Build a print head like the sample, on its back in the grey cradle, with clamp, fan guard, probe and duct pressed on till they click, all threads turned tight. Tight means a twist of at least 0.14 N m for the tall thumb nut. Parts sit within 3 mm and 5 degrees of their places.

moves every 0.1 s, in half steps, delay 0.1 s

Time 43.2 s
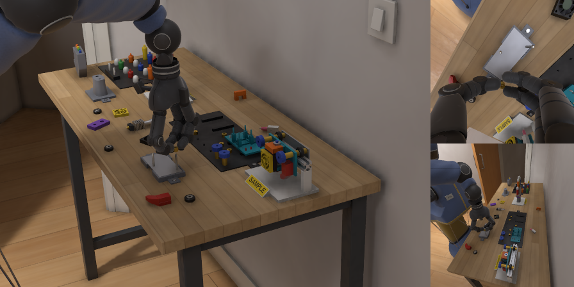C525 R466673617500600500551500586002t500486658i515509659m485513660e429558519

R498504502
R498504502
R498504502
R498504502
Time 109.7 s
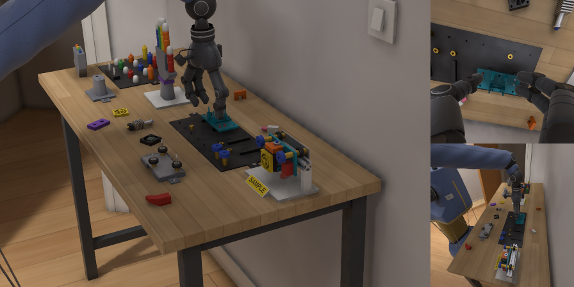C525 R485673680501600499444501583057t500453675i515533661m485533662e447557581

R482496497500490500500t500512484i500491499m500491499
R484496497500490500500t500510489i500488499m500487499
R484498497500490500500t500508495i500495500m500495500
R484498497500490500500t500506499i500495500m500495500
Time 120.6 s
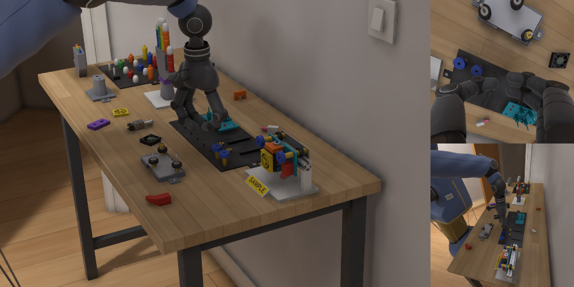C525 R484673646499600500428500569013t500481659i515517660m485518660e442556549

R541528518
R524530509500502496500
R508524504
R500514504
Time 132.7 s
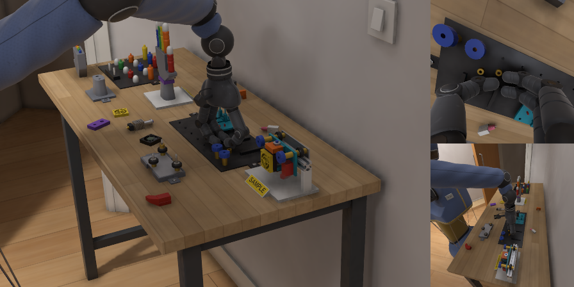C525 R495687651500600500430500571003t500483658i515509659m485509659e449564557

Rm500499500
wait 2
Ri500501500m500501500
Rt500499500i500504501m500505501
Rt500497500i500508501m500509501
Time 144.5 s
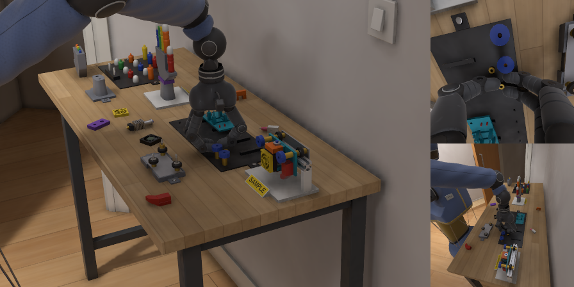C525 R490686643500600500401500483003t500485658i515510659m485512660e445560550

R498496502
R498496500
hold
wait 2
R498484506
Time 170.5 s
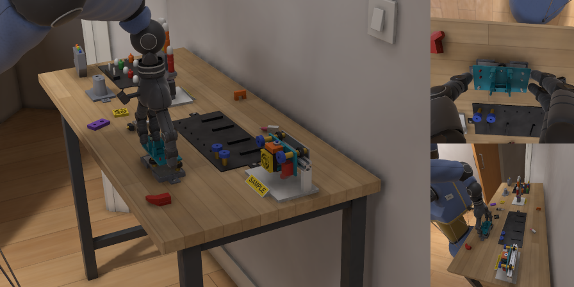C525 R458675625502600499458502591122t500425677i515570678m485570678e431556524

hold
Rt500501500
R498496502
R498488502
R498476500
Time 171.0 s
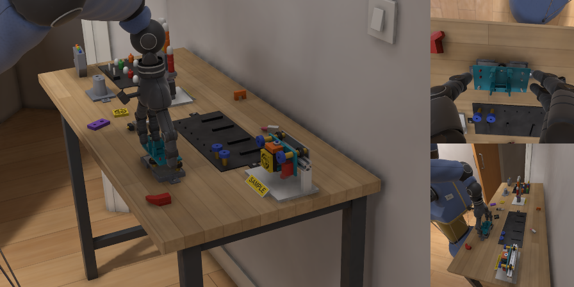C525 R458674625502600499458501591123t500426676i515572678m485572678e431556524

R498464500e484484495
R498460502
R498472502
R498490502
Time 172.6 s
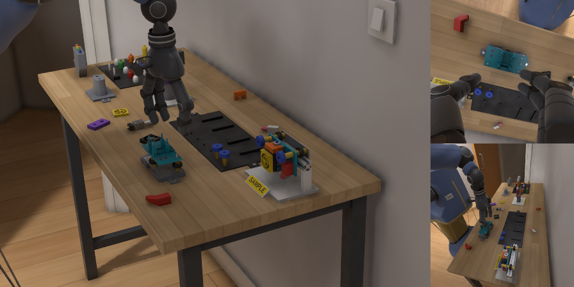C525 R466659627501600499438501579074t500446677i515543678m485543678e426548527

R532496509500466500500t500512500i500488500m500488500
R532498511500466498500t500512500i500488500m500488500
R530498511498468498500t500512500i500495500m500495500
R530498509498468500500t500512500i500495500m500495500
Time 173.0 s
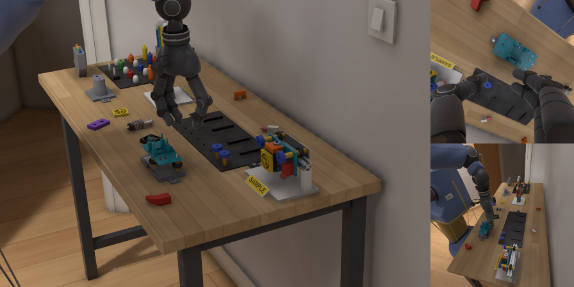C525 R473658629501600500420501560045t500460677i515528678m485529678e427547531

R532498511500466500500t500512500m500496500e507496520
R532500511500466500500t500503499i500495499m500494499e505496520
R530500509500468500500t500502500i500499500m500498500e507500518
R530504509500466500500t500505499i500497499m500497499
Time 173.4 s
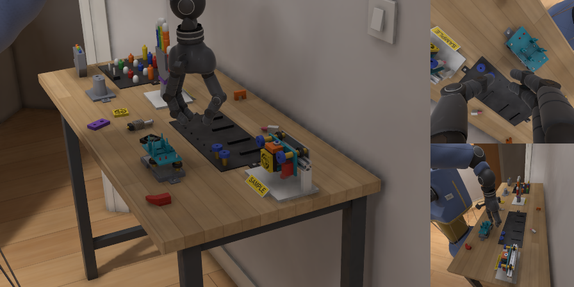C525 R481659631500600499407500538030t500471676i515524678m485524678e429546536

R530508509500466498500t500513497i500492498m500492498
R528512509500468498500t500501500i500499500m500499500
R526516507500472498500i500503501m500503501
R522522507500478500500t500495502
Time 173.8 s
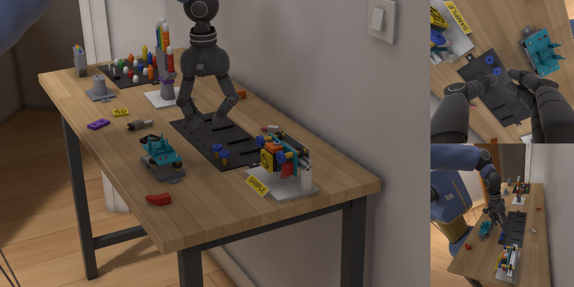C525 R488662633500600500401500511023t500476676i515522677m485521677e432547541

R516528507500488500500m500503501
R510528504
R506524502m500501500
R502520502500500498500e518524493
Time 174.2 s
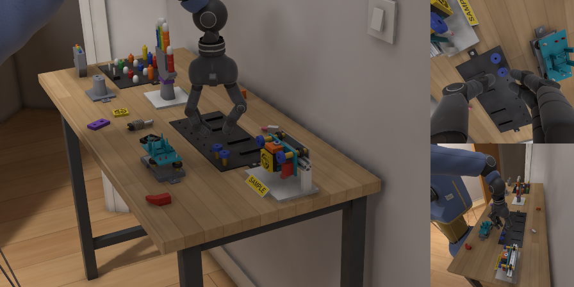C525 R491668634500600500400500506027t500474677i515524678m485524678e435549543

R498514502e521530489
R498510502e519528489
hold
R498502502
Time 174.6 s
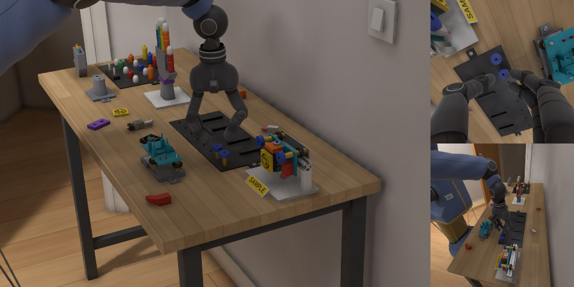C525 R492671634500600500400500506027t500474677i515524678m485524678e438554542

hold
hold
hold
R498508498500484500500
R498520496500472500500
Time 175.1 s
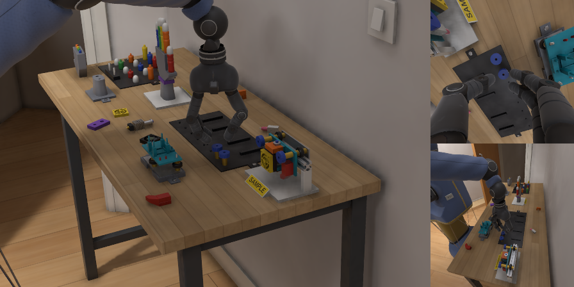C525 R491672634500600500400500506027t500474677i515524678m485524678e438555542

R498526498500480500500
R498524500500492500500
R498514502
R498504502
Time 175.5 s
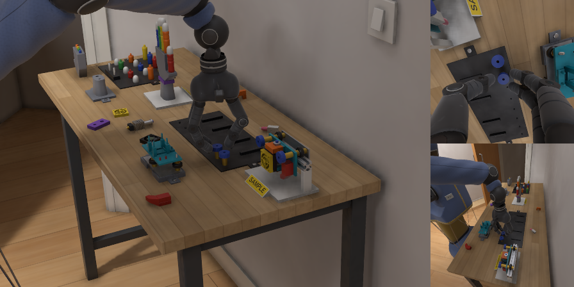C525 R491677633500600500400500492027t500474677i515524678m485524678e440557541

hold
hold
Rt500504500i500496500m500496500
Rt500505500m500495500
Rt500505500i500496500m500495500
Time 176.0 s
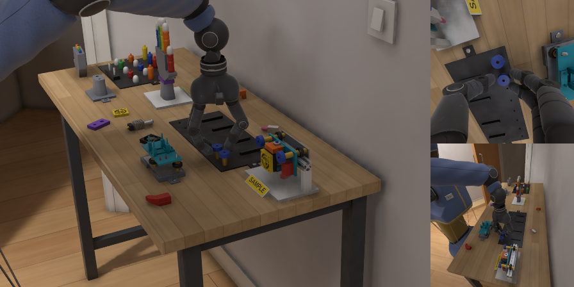C525 R491678633500600500400500492024t500476677i515522678m485523678e440557541

Rt500505500i500496500m500495500
Rt500505500i500496500m500495500
Rt500500499i500496500m500500499
Rt500503499i500499500m500498499
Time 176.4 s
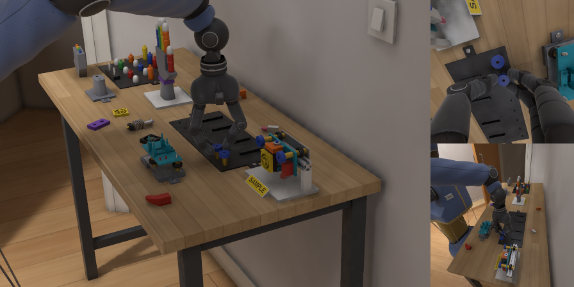C525 R491678633500600500400500492017t500480677i515519678m485519679e440557541

Rt500506498i500498499m500495499
Rt500507498m500495499
Rt500505499
Ri500497499
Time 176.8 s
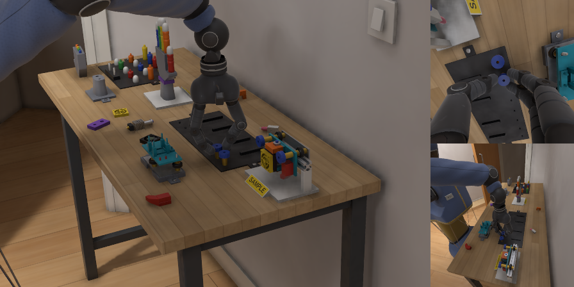C525 R491678633500600500400500492016t500481677i515519678m485519679e440557541

hold
hold
R496484500500498500500t500505498
R492470498500492500500
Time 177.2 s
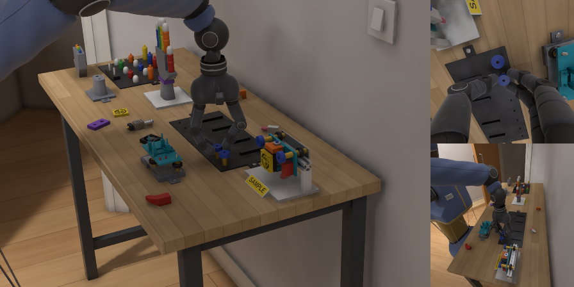C525 R491678633500600500400500492016t500481677i515519678m485519679e440557541

R484466493500472500500
R478470489500452500500e476476491
R475476485500442500500i500496498m500495498e472474489
R471482485498438500500t500506498m500494498e487496475
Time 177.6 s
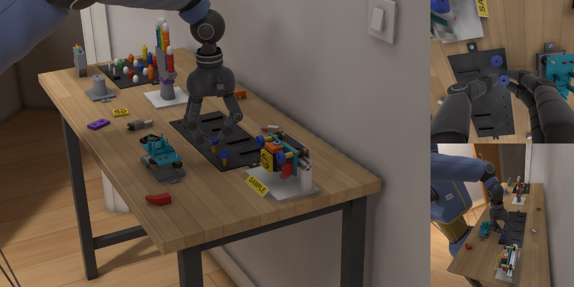C525 R489672632500600500404500472015t500481677i515519678m485519679e436553539

R471486483498438500500e498514466
R471488481500438500500i500496499
R471486483500438500500
R469484485498438500500
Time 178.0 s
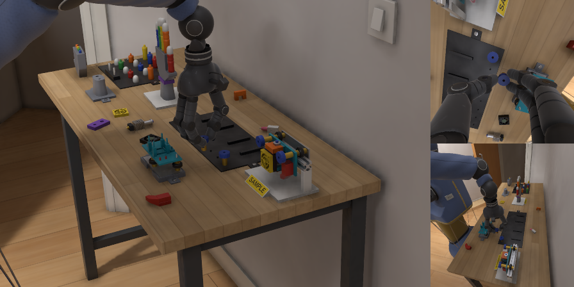C525 R483669628500600500427500431015t500481677i515518678m485519678e433552533

R469484485498438500500
R469486485500438502500e477484481
R471486483500438502500e475482483
R471486483498438500500e489504473
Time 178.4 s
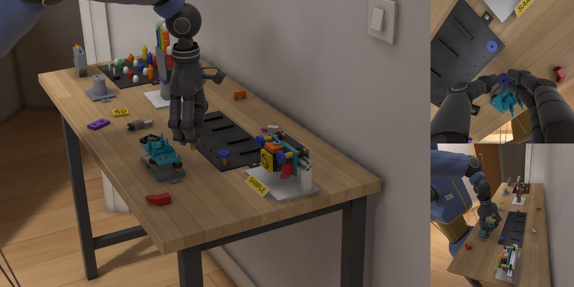C525 R477666624500600500467500406015t500481677i515519678m485519678e427548529

R471486483500440500500e498520464
R471488483500442502500e491512468
R475490485500456500500
R476494491498472500500
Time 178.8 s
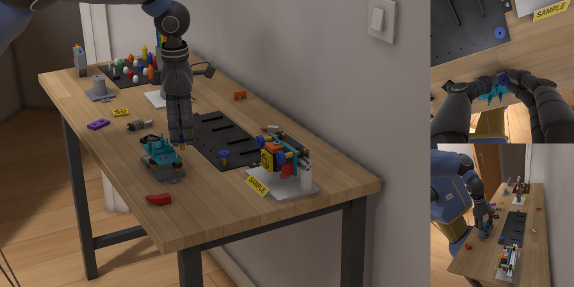C525 R471664619500600500512500401015t500481677i515519678m485519678e424549523

R484498495498486500500
R494500500
hold
hold
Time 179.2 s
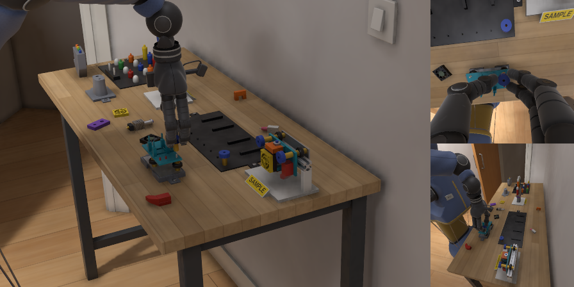C525 R468664618500600499526499403015t500481677i515519678m485519678e423549521

hold
R498502500
R500506498502498500500
hold
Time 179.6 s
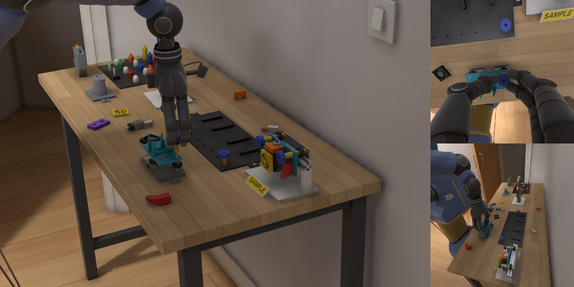C525 R468665617500600500526500403015t500481677i515519678m485519678e423549520

R498502500500500500500
R496502502
R498502502
R498502502
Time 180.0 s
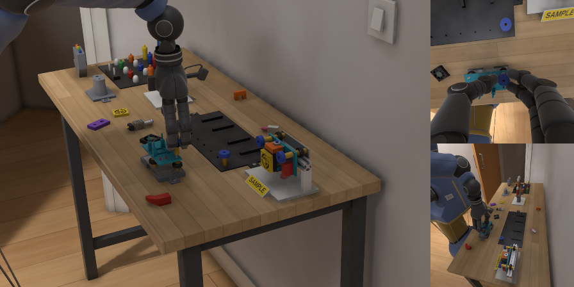C525 R468666617500600500526500403015t500481677i515519678m485519678e423550520

R498502502
hold
hold
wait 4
R498498502500540500500
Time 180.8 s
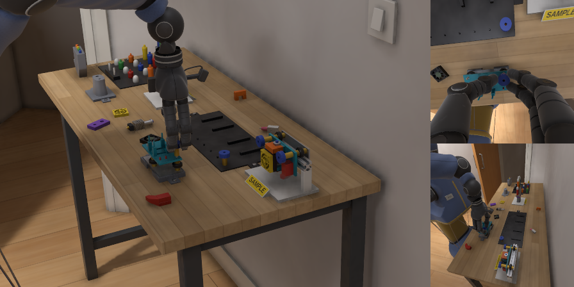C525 R468667617500600500526500403015t500481677i515519678m485519678e424550520

R500498502500580500500e508512494
R500498500500594500500
R500496500500594500500
R500498500500594500500e508516492
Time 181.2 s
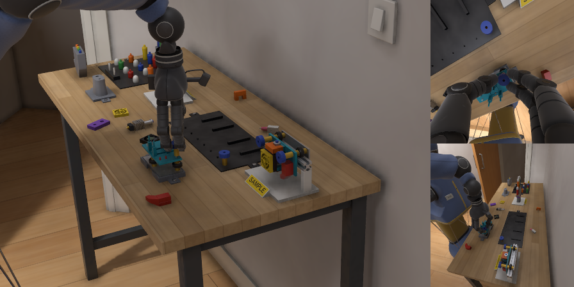C525 R468667617500600500479500402015t500481677i515518678m485519678e425552520

R500498500500594500500
R500496500500594500500
R500498500500588500500e508516492
R500498500500554500500
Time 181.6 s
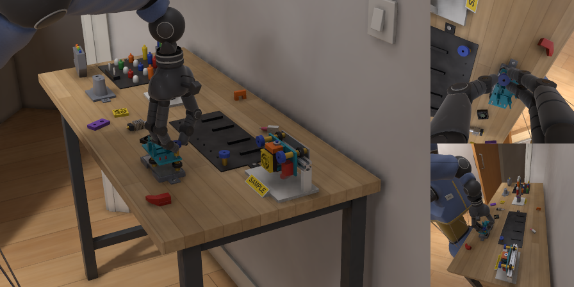C525 R469667617500600500416500446015t500481677i515518678m485519678e427556518

R498496502500520500500
hold
hold
Rt500504498i500497499m500496498
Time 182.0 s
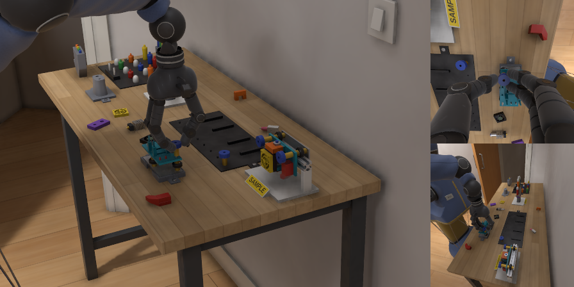C525 R469667617500600500408500461016t500480677i515519678m485519678e427556518

Rt500501500i500499500m500499500
Rt500499500i500501500m500501500
Rt500498500i500502500m500502500
Rt500497500i500503500m500503500
hold
Ri500502500
R498498500t500499500i500501500
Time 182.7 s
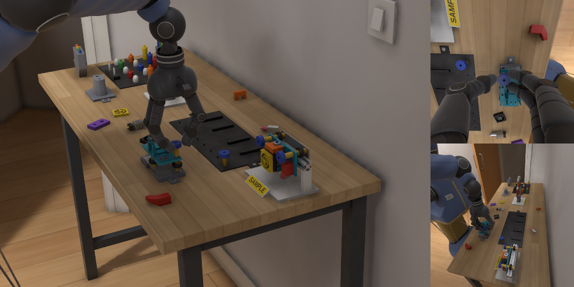C525 R469666617500600500408500461022t500477677i515522678m485523679e427556518

hold
Rm500499500
R498494502
R498484502m500499499
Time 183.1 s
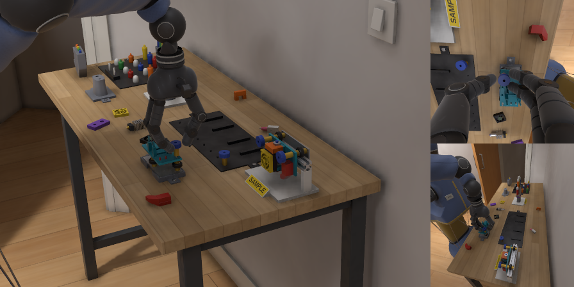C525 R469666617500600500408500461023t500477677i515522678m485522679e427556518

R498476502
R498476502
R498482502
hold
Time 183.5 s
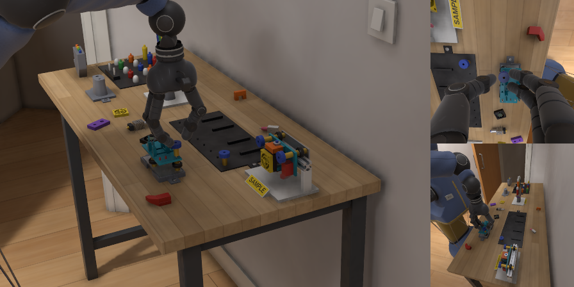C525 R469662617500600500408500461023t500477677i515522678m485522678e426555518

hold
hold
Rt500506499i500495500m500496500
R496496502500492498500
R496496504498458498500t500506500i500495500m500496501e496492502
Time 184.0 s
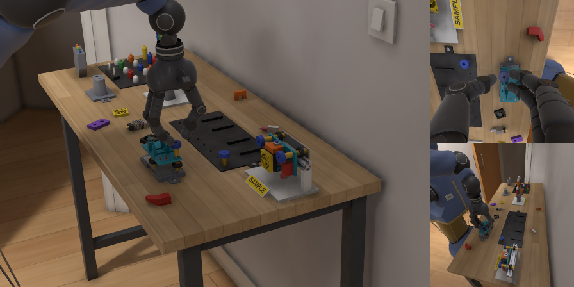C525 R469662617500600500409500459016t500481677i515519678m485519678e426554518

R496496504498422500500t500505500i500495500m500496500
R496498504500406500500t500504500i500495500m500495500e492488504
R496500502500402500500t500502499i500498499m500498499
R494496502500400500500t500508497i500494498m500493498
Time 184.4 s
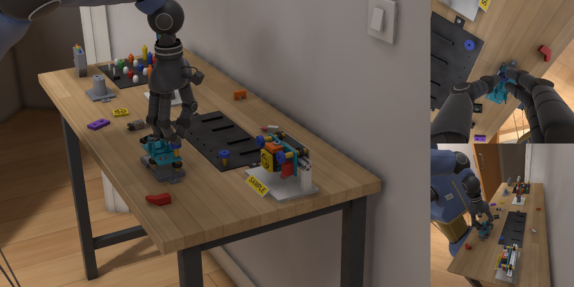C525 R468662617500600500453500412006t500486676i515514678m485515678e424551519

R494496502500402500500t500503499i500498499m500498499e492490504
R494498502500404500500t500508497i500493498m500494498
R494498502500404498500t500496502i500501501m500501501
R496498502498406498500e492488504
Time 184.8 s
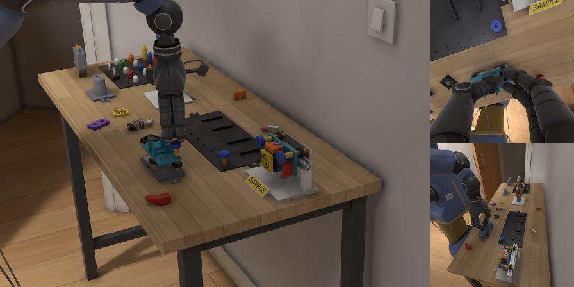C525 R468662617500600500515500401000t500492674i515509676m485510676e422549520

R496496500498410500500
R494502502500438500500
R496512500
R500510500500524500500e508510498
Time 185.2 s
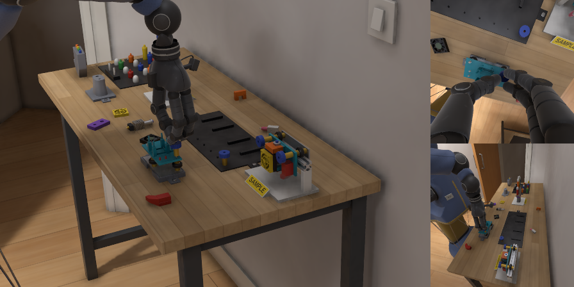C525 R467663617501600500564500423002t500486677i515511677m485511677e421547521

R500506502500564502500e510512498
R500506504500582502500
R500506502500586500500i500503502m500502502
R500506502500586500500e512520491
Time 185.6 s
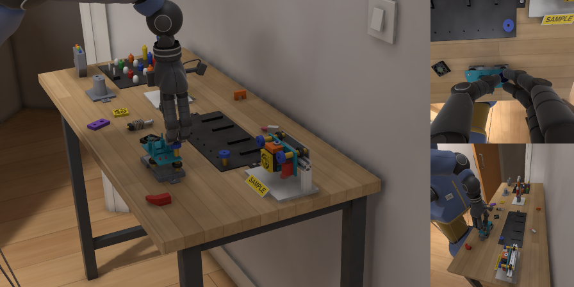C525 R468663617500600499516499401002t500486677i515510677m485512677e423549521

R500506502502588500500i500504502
R500506502502588500500e510518490
R500506500500586500500i500505502m500503502
R500506500500586500500
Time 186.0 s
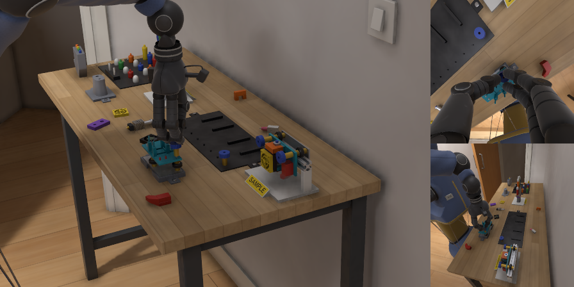C525 R468663617500600500461500408002t500486677i515510677m485511677e424551520

R500506500500588500500i500506503m500503503e511522488
R500506498500588500500
R498506500500584500500m500504503e510518490
R498502500500558498500i500506502
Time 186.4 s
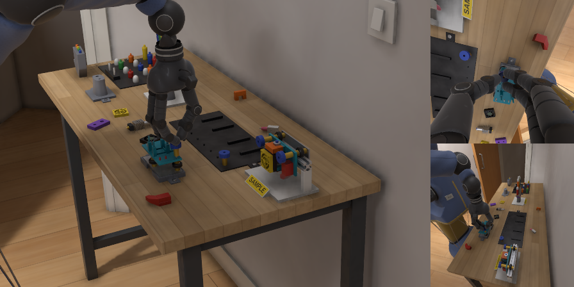C525 R469663617500600500410499456002t500486677i515511678m485511678e426554518

R498494500500522498500m500505502
R498494502500478500500i500506502
R496494504500440500500i500503501m500504501e496494502
R496496504500420500500i500497499m500501500
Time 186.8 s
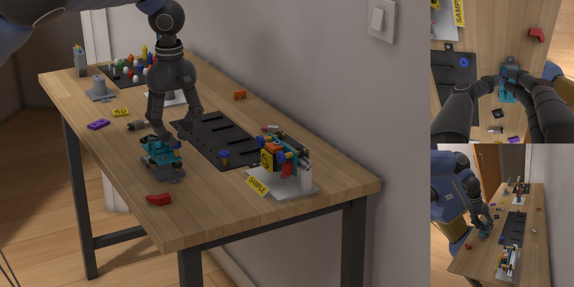C525 R469662617500600500413500451007t500486677i515517680m485514679e426554518

R496496504500416498500m500499499e494490502
R496498502500416498500m500498499
R494496502500416500500i500498499m500498499e492490504
R496498502498416500500
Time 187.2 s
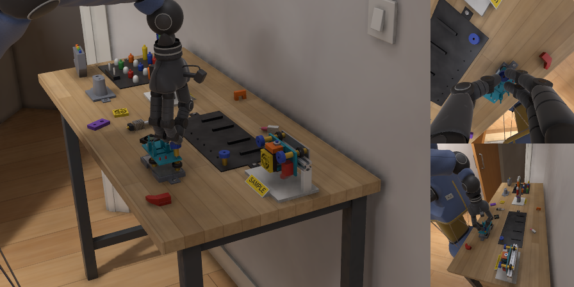C525 R468662617500600500466500406005t500486677i515514679m485514679e424551519

R496496504498416500500
R494496504500416500500e494492502
R494498500500416500500
R496498498500416500500e492492500
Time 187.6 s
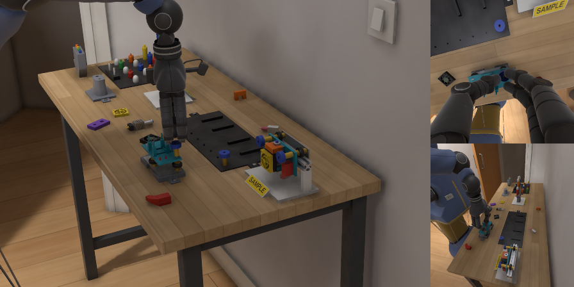C525 R468662617500600499528500404004t500486677i515513678m485513679e422548521

R496498500500418500500
R496504502500444498500
R496512502500480500500
R498510502500526500500e508510496
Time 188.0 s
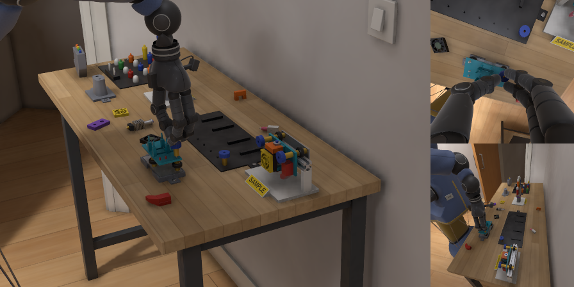C525 R467663617501600500564499423004t500486677i515513678m485513678e421547521

R500508502500564500500e510514494
R500508502500582500500e512520493
R500508502502586502500e514522491
R500506502502586500500e513522489
